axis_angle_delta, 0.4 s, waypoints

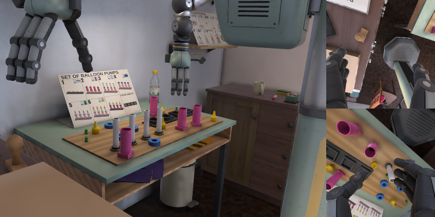R 378 -273 181, 0 1 -100, -49 87 1, 54, tips 0 -37 145, 23 34 146, 0 34 146, -23 34 146. L 333 353 323, 0 0 -100, 0 -100 0, 126, tips 0 76 145, 23 -74 147, 0 -74 147, -23 -74 147. Base. Camera -74 724 398, 44 -86 -26, -88 -47 5

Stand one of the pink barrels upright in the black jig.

right position: -1.1 -4.0 -5.2; rotation: -0.09 0.02 1.00 5.1; gripper: 5.3; thumb: 0.0 0.0 0.0; index: 0.0 0.0 0.0; middle: 0.0 0.0 0.0; ring: 0.0 0.0 0.0
left position: 0.0 0.0 0.0; rotation: 0.64 0.77 0.00 0.1
base: 0.0 0.0 0.0
